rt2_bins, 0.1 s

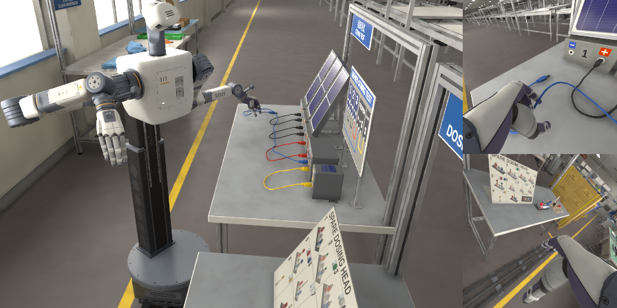R 363 -422 325, 0 0 -100, 91 -42 0, 96, tips 15 -12 123, 21 106 124, 4 106 125, -13 107 122, -28 104 102. L 6 756 37, 46 9 -88, 20 -98 0, 26, tips 15 -18 124, 15 -75 126, 6 -43 74, -10 -40 66, -21 -39 59. Base. Camera 1333 -987 863, -59 67 -45, 75 66 0

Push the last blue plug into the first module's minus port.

0 128 128 128 128 128 128 0 128 128 128 128 128 128 128 128 128 128 128 128 128 128 128 127 130 132 128 128 128 187 128 128 128 128 128 128 128 128 128 128 128 128 128 128 128 128 128 128
